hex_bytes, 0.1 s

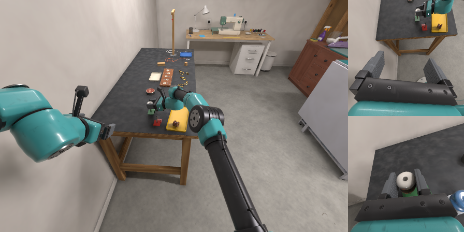R -160 608 802, -94 24 26, 27 0 96, 39. L -255 346 346, -3 61 79, 94 27 -18, 94. Camera 708, 0 67 75, 100 0 0

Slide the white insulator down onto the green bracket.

7E0804806800800800FFF800800800800800800000
